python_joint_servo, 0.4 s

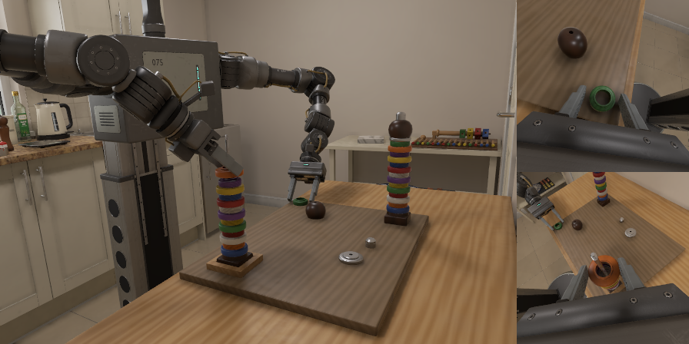R joints 100 60 -106 125 -35 4 -94, 486 -190 229, 24 68 -70, 94 -34 0, 54. L joints 77 65 -123 122 -13 -1 -127, 385 228 37, 16 -70 -70, -97 -23 0, 60. Torso joints 729. Camera 989 -715 379, -61 76 -22, 78 62 -5
right.servo_j([1.750, 1.047, -1.853, 2.179, -0.617, 0.077, -1.642])
right.gripper.move(0.054)
left.servo_j([1.340, 1.129, -2.138, 2.121, -0.229, -0.017, -2.223])
left.gripper.move(0.060)
torso.move(0.729)

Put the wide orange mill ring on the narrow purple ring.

right.servo_j([1.723, 1.047, -1.858, 2.170, -0.602, 0.065, -1.667])
right.gripper.move(0.070)
left.servo_j([1.343, 1.126, -2.137, 2.115, -0.235, -0.007, -2.227])
left.gripper.move(0.020)
